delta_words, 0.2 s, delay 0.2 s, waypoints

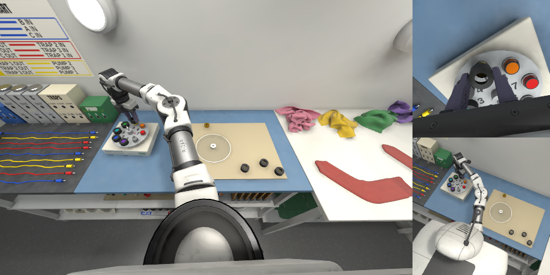R -392 502 553, 0 100 0, 93 0 -36, 37. Base. Head -2 50. Camera 601, 0 76 64, 100 0 0

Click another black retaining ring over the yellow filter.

R right 0 tipaway 0 close 14 B500500500 E500500
